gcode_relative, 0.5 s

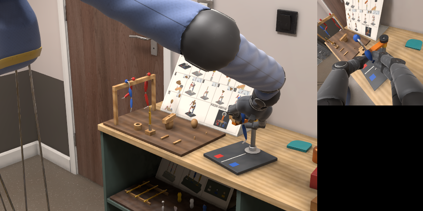R 665 -560 177, 57 55 -61, 49 -82 -28, 10, tips 0 -16 178, 15 11 180, -15 21 178. Base. Camera -769 -1290 825, 75 56 -35, 60 -80 -1

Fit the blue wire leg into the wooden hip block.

G91 G1 X-1.2 Y0.1 Z-36.3 A0.0 B0.0 C0.0 S0.0
M100 (thumb) 0.0 -0.1 -2.8
M100 (index) 0.0 12.8 2.1
